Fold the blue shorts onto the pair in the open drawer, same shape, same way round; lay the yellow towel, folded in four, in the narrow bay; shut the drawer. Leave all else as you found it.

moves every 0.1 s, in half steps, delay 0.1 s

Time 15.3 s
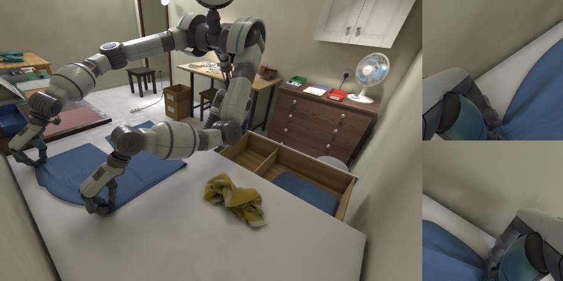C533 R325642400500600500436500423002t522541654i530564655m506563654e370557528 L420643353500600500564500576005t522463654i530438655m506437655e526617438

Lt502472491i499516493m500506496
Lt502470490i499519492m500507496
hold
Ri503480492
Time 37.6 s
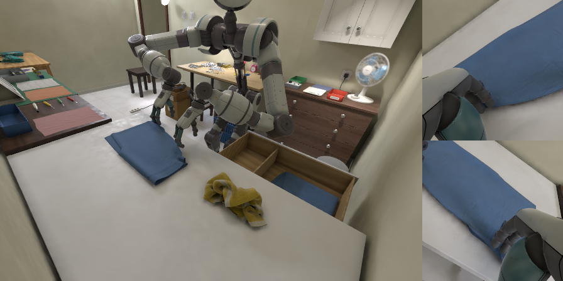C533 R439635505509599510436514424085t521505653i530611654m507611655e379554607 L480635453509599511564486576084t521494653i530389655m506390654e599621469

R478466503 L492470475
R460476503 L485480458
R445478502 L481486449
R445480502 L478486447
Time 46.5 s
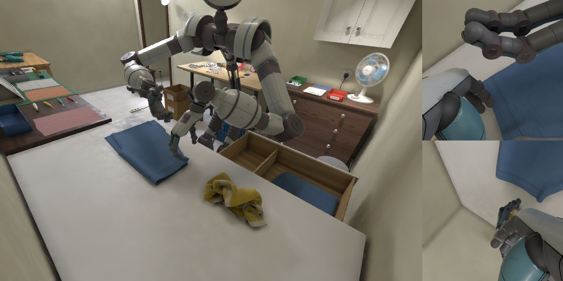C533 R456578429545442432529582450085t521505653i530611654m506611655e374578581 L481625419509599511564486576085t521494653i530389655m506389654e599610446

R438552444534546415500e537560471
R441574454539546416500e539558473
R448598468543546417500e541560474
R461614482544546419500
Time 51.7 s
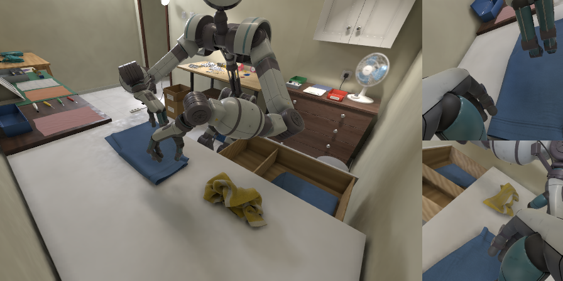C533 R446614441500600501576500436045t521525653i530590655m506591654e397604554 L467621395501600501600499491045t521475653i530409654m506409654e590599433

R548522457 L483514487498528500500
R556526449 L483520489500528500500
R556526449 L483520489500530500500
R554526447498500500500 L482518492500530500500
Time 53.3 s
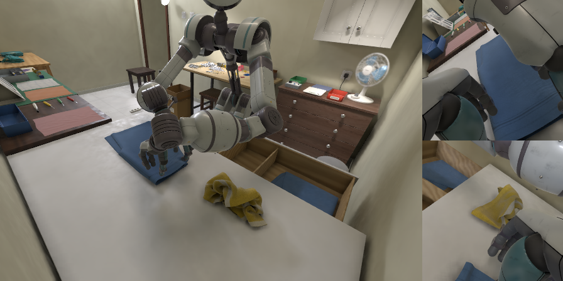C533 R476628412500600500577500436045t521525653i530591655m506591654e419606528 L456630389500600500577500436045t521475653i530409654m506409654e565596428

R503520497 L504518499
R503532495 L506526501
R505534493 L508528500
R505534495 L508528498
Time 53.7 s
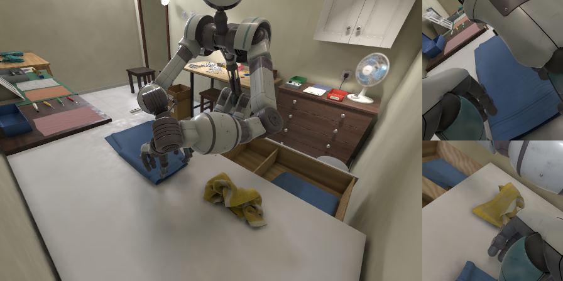C533 R477631412500600500577500436045t521525653i530591655m506591654e420607528 L457633389500600500577500436045t521475653i530409654m506409654e565597428

R505534495 L508528498
R503532495 L504524499
R502522498 L502518502
R500516500 L500514500
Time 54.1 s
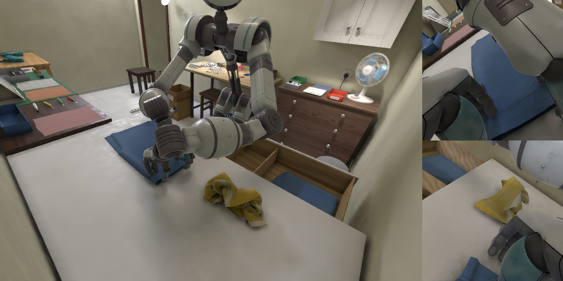C533 R478639410500600500577500436045t521525653i530591655m506591654e423610529 L458639388500600500577500436045t521475653i530409654m506409654e566598430

R498514500 L500514500
R500514500 L500514500
R500514500 L500514500
R500512500 L500512500
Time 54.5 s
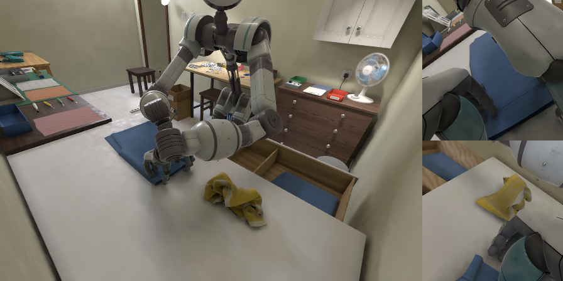C533 R478642410500600500577500436045t521525653i530591655m506591654e423611529 L458642389500600500577500436045t521475653i530409654m506409654e566599430

hold
Lm500499501
hold
hold
R500508500502500502500t500503500i500497500m500497500 L500506500502500500500t500496500i500502501m500502501
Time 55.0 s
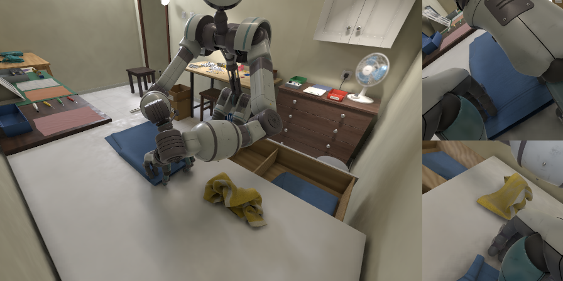C533 R478642410500600500577500436045t521525653i530591655m506591654e424611529 L458643389499600500577501436044t521475653i530410654m506410654e566600430

R498508500505500505500t500504500i500495500m500496500 L500506500503500503500t500495500i500504500m500504500
R498508500506500507500m500496500 L500508500503500505500t500495500i500504500m500505500
R498508500506500507500t501503500i500495500m500496500 L500508500503500503500t500495500i500505500m500505500
Rt500503500i500495500m500496500 L500506500502500502500t500496500m500505500
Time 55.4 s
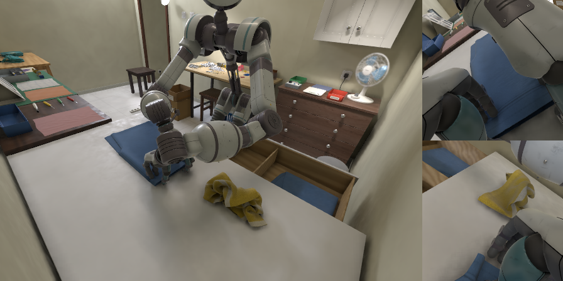C533 R477642411496600503576505436038t521528653i530586655m506587654e424609528 L458643389497600502577504436037t522470653i530413654m506413654e566601431

Ri500495500m500496500 Lt500496500i500505500m500505500
R496506501t500503500i500495500m500496500 L498506498t500496500i500506500m500505500
Rt500503500i500495500m500496500 L498506500t500496500i500506500m500505500
R497506503t500503500i500495500m500496500 L498506500t500496500i500506500m500505500
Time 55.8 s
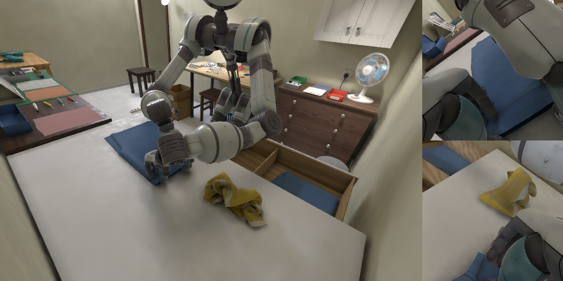C533 R477642411495600504576507436031t521531653i530581655m506582654e424609527 L458643389495600503577506436027t522465653i529418655m506418654e566601431

Rt500503500i500495500m500496500 Lt500495500i500507500m500505500
R498506500t500504500i500495500m500496500 L500506498t500495500i500507500m500505500
R498506500i500494500m500496500 L500506498t499495500i500508499m500505500
R498506500t500504500i500494500m500495500 L498508500t499495500i500509499m500505500
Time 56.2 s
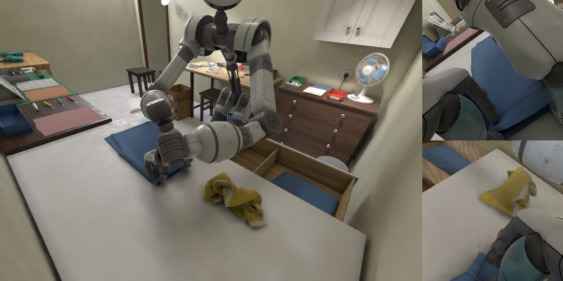C533 R477642411494600504576507436022t521533653i530575655m506577654e423609527 L457643390495600503577506436016t522460654i529423656m506423655e566601431

R498506500t500505500i500494499m500495500 Lt500495500i500508499m500505500
R496506501i500493499m500495500 Lt500494500i500503499m500505500
Rt500502500i500494500m500495500 L500508498t500494499m500505500
R498506500t501500500i500494500m500494500 L498508498t500493499m500505500
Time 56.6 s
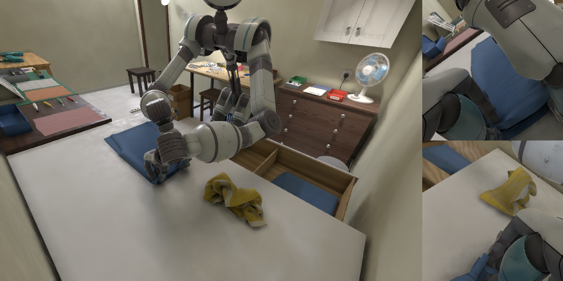C533 R476642412494600505576507436015t521536653i530569655m506573655e423609527 L457643390495600503577506436005t522455654i530430655m506429655e566601431

R498508500i500493499m500494500 Lm500501500
R497508503i500493498m500493499 L498508500t499497499m500502499
Rt500501500m500493499 Lt500488496i500507498m500505498
Rt500503500i500497499m500498499 Lt501479492i500513495m501508496
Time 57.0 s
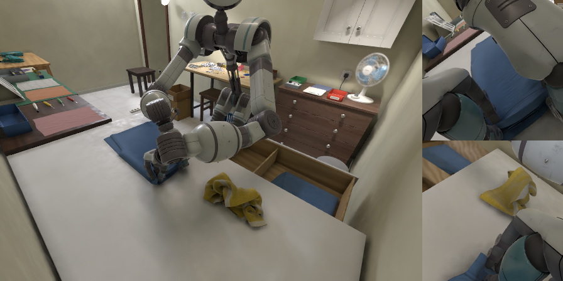C533 R476642412494600504576507436011t521535653i530565655m506567656e423609528 L457643390495600503577506436003t522453654i530429655m505430655e566601431

R496508501t501513497i499491497m501496497 Lt502473489i500517494m501510496
Rt503523494i499484494m501493496
Rt503529491i498480491m501491495 L500506498
Li498516493
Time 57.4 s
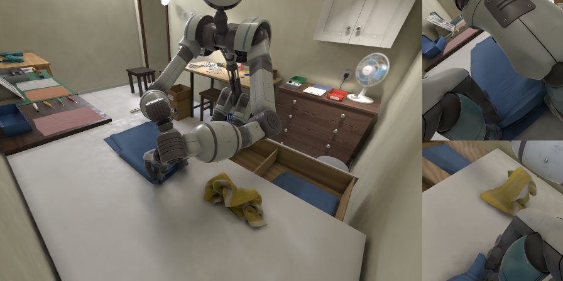C533 R476642412494600504576507436003t521539653i530562655m506564654e423609528 L456643390495600503577506436000t523450653i531431655m506435653e566601431

Ri495484493m500492496
Ri493489495
Rt505524492i493488495m500491497
Rt505525491m501491496
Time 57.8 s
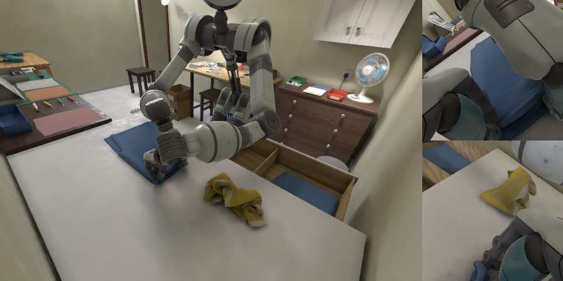C533 R476642412494600504576507436000t519541652i535557653m505563654e423609528 L456643390496600503577506436000t522450653i529431654m506435653e566601431

Ri494487494m501490496
R500508500
Rt505525492i494487494
Rt506525492i497484493
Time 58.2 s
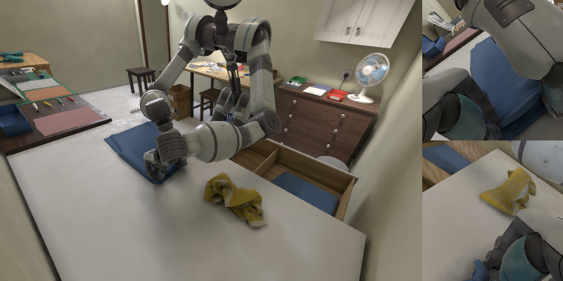C533 R476642412494600504576507436000t517542652i531559654m505562655e423609528 L457643390496600503577506436000t522450653i529431654m506435653e566601431

hold
Rt507526491m502490495
Rt507526491
Rm502490495
R497500503500500498500 L498498498500500498500
R493486506497500495500 L494482501497500497500
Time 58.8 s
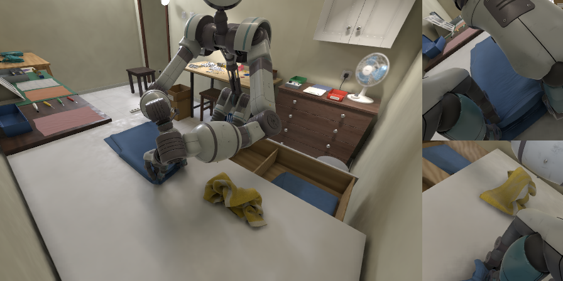C533 R476642412494600504576507436000t518542652i531559654m505562655e423609528 L456643390496600503577506436000t522450653i529431654m506435653e566601431

R492472508494500493500 L491470504495500495500
R492464508494500491500 L489462506494500493500
R490462510 L490460508
R488466511 L488462509
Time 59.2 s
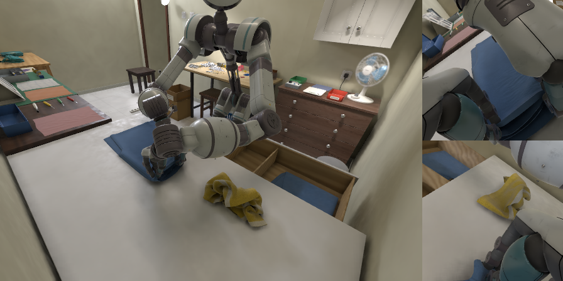C533 R475637413499600501577502436000t518542652i531559654m505562655e420609530 L455638391499600501577501436000t522450653i529431654m506435653e565599430

R486468511500500498500 L486468511
R486470511 L484470512
R485470514500500500500 L484468512
R487468513 L485466514
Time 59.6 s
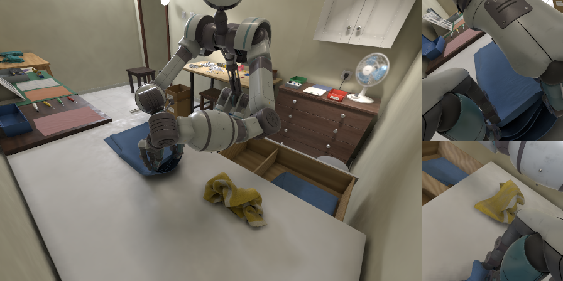C533 R472630415500600500577500436000t518542652i531559654m505562655e417608532 L453631393500600500577500436000t522450653i529431654m506435653e563597429

R490476510 L488474511
R495488505 L493488506
hold
L500502498
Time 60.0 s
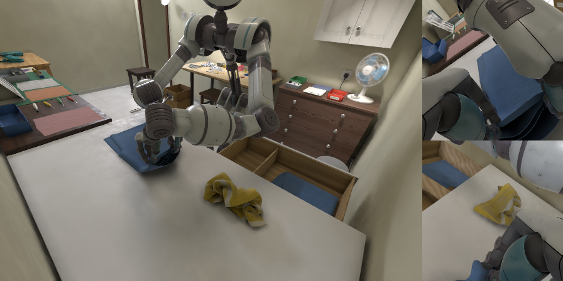C533 R470625417500600500577500436000t518542652i531559654m505562655e415606533 L450625396500600500577500436000t522450653i529431654m506435653e561596428

hold
hold
R487482513500500498500 L486482511500500498500
R475464524497500497500 L472464521498500498500
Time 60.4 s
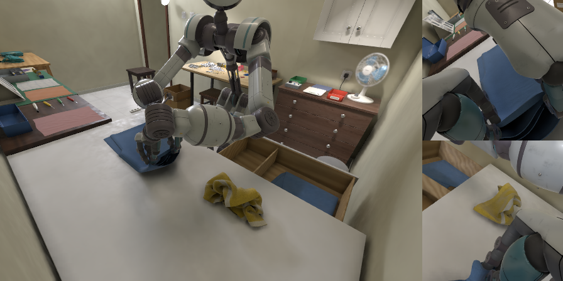C533 R469625417500600500577500436000t518542652i531559654m505562655e415606532 L450625395500600500577500436000t522450653i529431654m506435653e561596428

R464454531 L463454527498500498500e476480491
R467458534497500497500 L465456528498500498500
R468456532497500497500 L467456528498500498500
R468460532499500496500 L465458528500500498500
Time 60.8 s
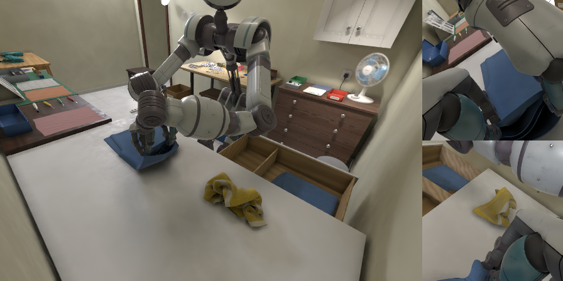C533 R463617423502600498577497436000t518542652i531559654m505562655e410605537 L444617400501600499577499436000t522450653i529431654m506435653e557593427

R462460533499500494500 L458458532500500498500
R453466539497500495500 L452464535497500497500
R450470544497500495500 L447466540
R451468546497500495500 L448466542497500497500
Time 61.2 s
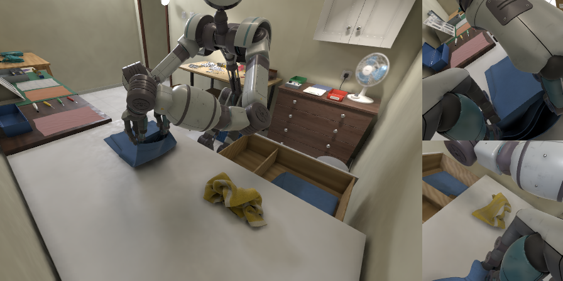C533 R455609429505600495577493436000t518542652i531559654m505562655e404604544 L436609407503600498577497436000t522450653i529431654m506435653e549591426

R450468544496500493500 L448466542
R452470541497500495500 L449470540498500498500
R454480541497500495500 L451478537498500498500
R457488538497500495500 L454486535497500497500
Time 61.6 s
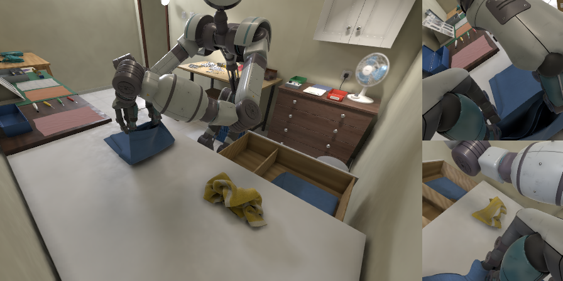C533 R445602438509599492576488436000t518542652i531559654m505562655e398603553 L426603416505600496576494436000t522450653i529431654m506435653e539588426

R459496536499500494500 L456494534
R459496536497500495500 L456494534498500498500
R459496538497500495500 L456494534498500498500
R457494538497500495500 L456494534497500497500
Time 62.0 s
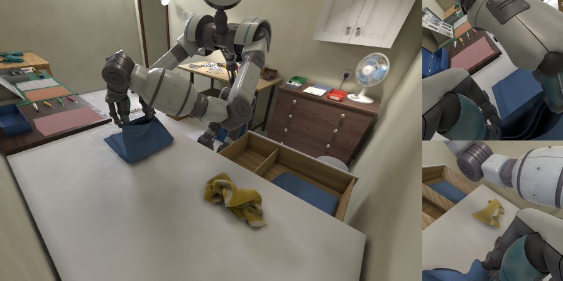C533 R436601445512599489576484437000t518542652i531559654m505562655e394604563 L417601423507600495576492436000t522450653i529431654m506435653e530587428

R457496538496500493500 L456494534497500497500
R459498536496500493500 L454494535496500499500
R457504536497502495500 L454502535496500499500
R455512539497500495500 L453510537497500497500
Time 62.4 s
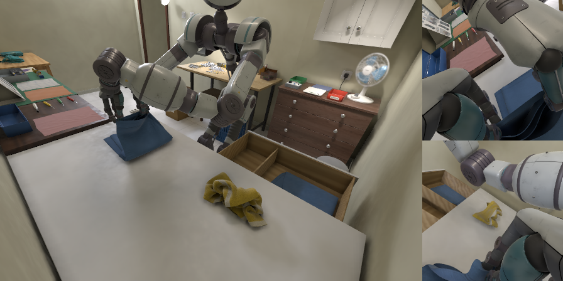C533 R427599453516598486575478438000t518542652i531559654m505562655e392605572 L408600430509599493576489436000t522450653i529431654m506435653e522585430

R452516541496500493500 L453516537497500497500
R452518541496500493500 L449514540497500497500
R452516541494500493500 L451516539495500497500
R454518541494500493500 L451514539
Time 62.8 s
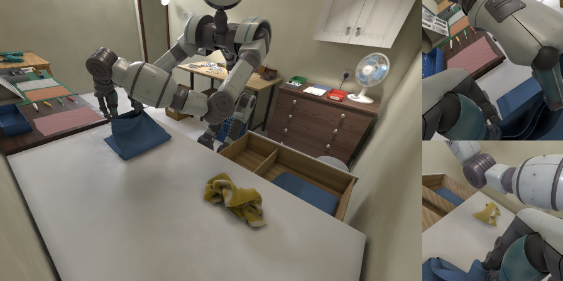C533 R418602461520596483574473438000t518542652i531559654m505562655e390606583 L399602438512599491576485436000t522450653i529431654m506435653e513584434

R454518541496500493500 L453516539498500498500
R454518541496500493500 L453516537497500497500
R459524538496500493500 L456522534495500497500
R462532533497500495500 L460530531
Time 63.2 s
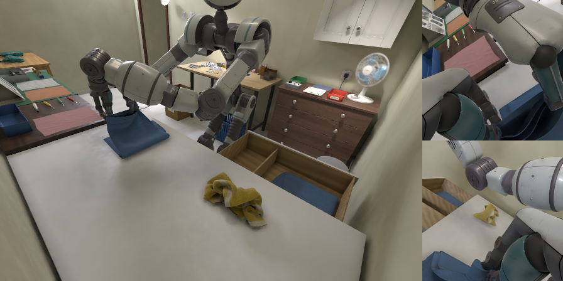C533 R408605469525594479573467440000t518543652i531559654m505562655e391607593 L389605446514598489575482437000t522450653i529431654m506435653e504583439

R464536531497502495500 L465532526498500498500
R466536530497502495500 L465532526498500498500
R466536530497500495500 L465534528497500497500e472496521
R466536532497500495500 L463534529
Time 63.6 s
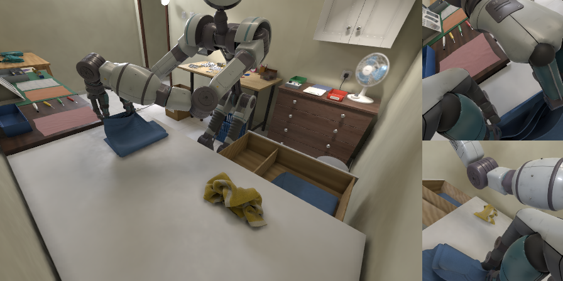C533 R401611475529593476571462440000t518543652i531559654m505562655e392609601 L382612453516598487575480437000t522450653i529431654m506435653e497584444

R464534532495500495500 L463532529496500499500
R464538531497500495500 L465534528496500499500
R467540528497500495500e506504527 L467536526498500498500
R471544527497500495500 L470542523497500497500
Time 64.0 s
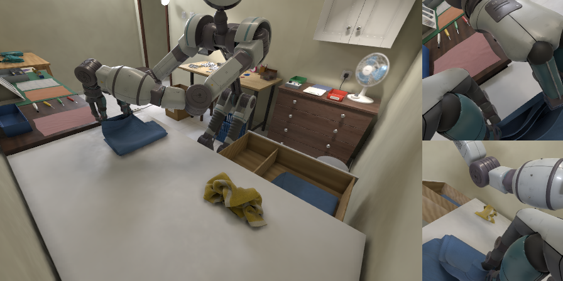C533 R394618481532591473569458442000t518543652i531559654m505562655e394611607 L375618459518597485575477437000t522450653i529431654m506435653e491583450

R473544526497500495500 L470542523e475492518
R475542524497500497500 L472538521498500498500e479482509
R483528516 L482522512e488484503
R493512508500500498500 L495510503
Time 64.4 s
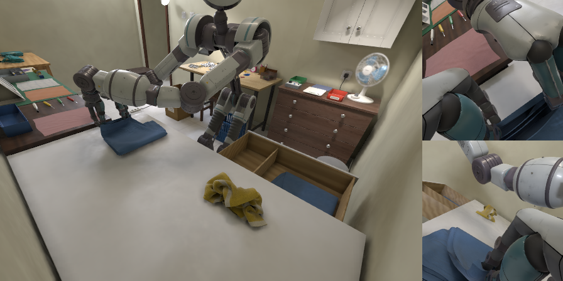C533 R388626486536589470568453443000t518543652i531559654m505562655e396612612 L369627464520597484574474438000t522450653i529431654m506435653e485582454

hold
hold
hold
hold
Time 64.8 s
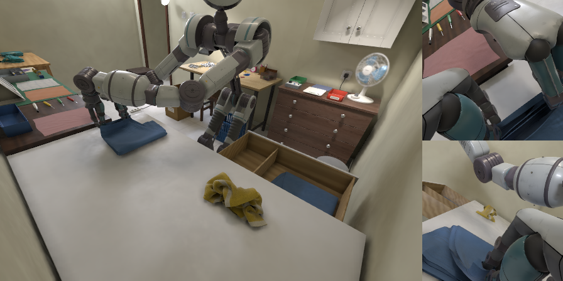C533 R387628487536588470568453444000t518543652i531559654m505562655e396613612 L368628464520597484574474438000t522450653i529431654m506435653e485581454

hold
hold
R495514507 L493510504e496490499
R489524515 L484520510498500500500e489480498
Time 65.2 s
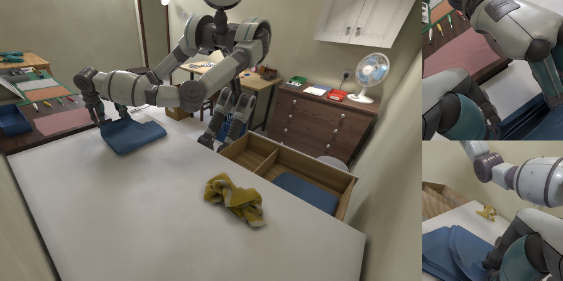C533 R387628487536588470568453444000t518543652i531559654m505562655e396613612 L368628464520597484574474438000t522450653i529431654m506435653e485581454

R484530520 L481524515e485476499
R484530520 L480524513e486478501
R487528515 L485524507e488482503
R492526510 L491524504e492488502
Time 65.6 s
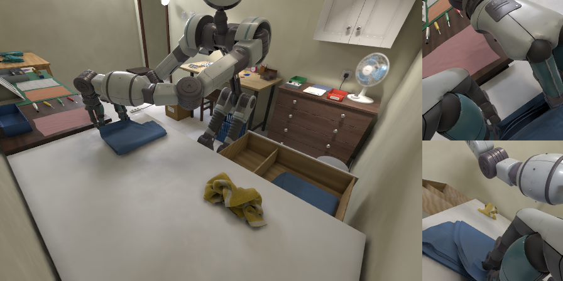C533 R384633490536588469568453444000t517543652i531559654m505562655e397613614 L365633467520596483574474438000t522450653i529431654m506435653e482577454

R495526507 L493524504e494492501
R495528507 L493522504e495496503
R497518507 L494514501e497498503
hold
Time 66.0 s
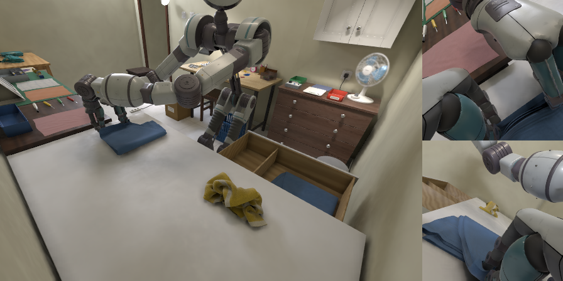C533 R382638491536588469568453444000t517543652i531559654m505562655e398614614 L363638469520597483574474438000t522450653i529431654m506435653e480575455

hold
hold
hold
R501504504505500503500i497485493 L497500497502500502500
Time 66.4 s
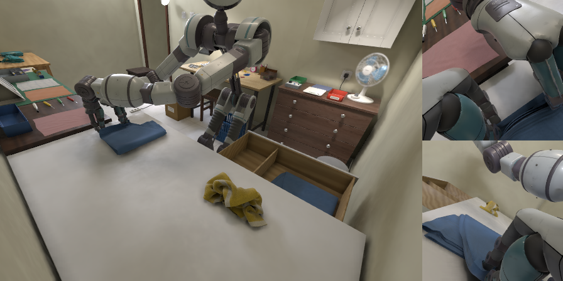C533 R382638492536588469568453444000t517543652i531559654m505562655e398614614 L363639469520597483574474438000t522450653i529431654m506435653e480575455

R499502504508500507500t506516495i498495497m501498497 L496498499503500503500t502486494i500508496m500499499e504492491
R497500505508500508500t504498500i499513502m500516501 L496498499503500505500t500506499i500492500m500486501e505488487
R497498507508500508500t504486501i497528502m500522501 L496496499503500505500t499521501i500484501m500484501e505488487
R497498505508500508500t504482502i498525501m501516499 L495498503505500505500t499524501i500481500m500480501e506492490
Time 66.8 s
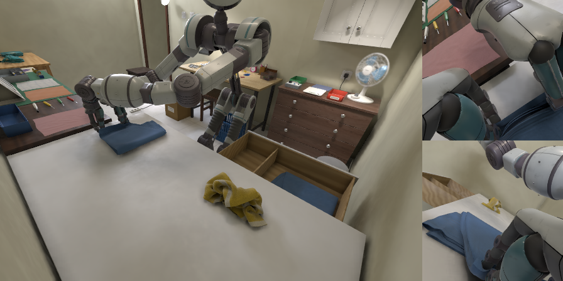C533 R381638492533590473569457442000t517544652i532562654m506567655e397613615 L362639469518597485575477438000t522450652i530429654m506431653e481574454

R497498503508500508500i498517500m500513499 L495500505505500505500t499521501i500487500e506494490
R497498503506500509500t500495500i499508499m500507499 L497500503505500505500t500513500i500495500e506492490
R497498503506500509500 L496500501503500505500e506494490
R497498503508500508500i500501500m500501500 L497498503503500505500t500504499e507498494
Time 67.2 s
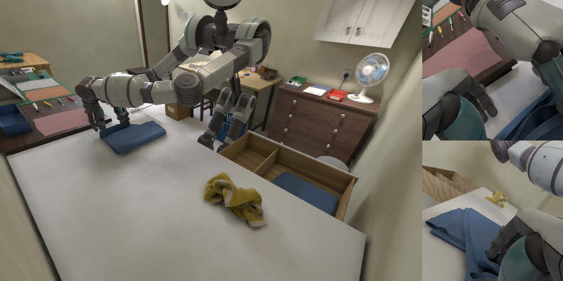C533 R380638493527594477572465440040t521527654i529587655m506587655e395610616 L361639470515598488575481437043t521475653i530411654m506412654e481572452

R497498503508500508500 L497500505505500505500t500501499
R497496503506500509500 L495498503505500505500
R497498503506500509500 L495500503503500505500t500498500
R497496503508500508500 L495500503503500505500t499497501
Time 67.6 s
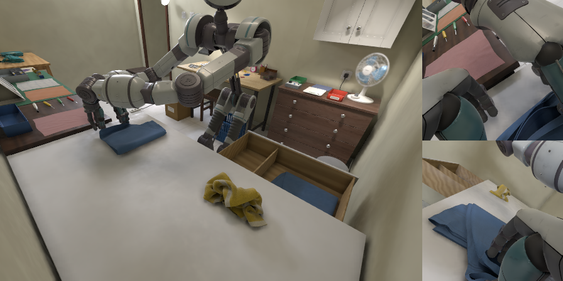C533 R379637494521596482574473438041t521527653i530588655m506588654e393608616 L360638471511599491576486437046t522478652i530411655m506411654e483572451

R497496503508500507500 L497500503503500505500t499497501
R498498502505500505500 L498500502t499497501
hold
R500500500 Lt500498500
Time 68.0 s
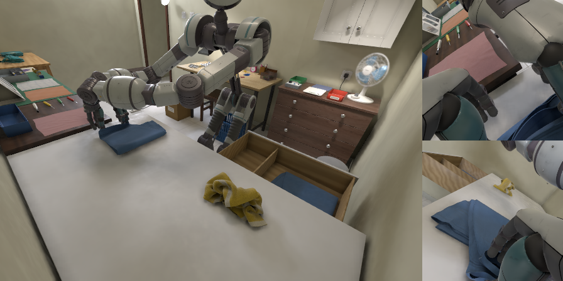C533 R379637495516598487575479437040t521527653i530588655m506588654e391606616 L359638472508599493577490436042t521474653i530411655m506411654e484574451

hold
hold
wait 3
R493502506503500503500 L493500508502500502500e494496501
R486502511506500507500 L487502513e491492504
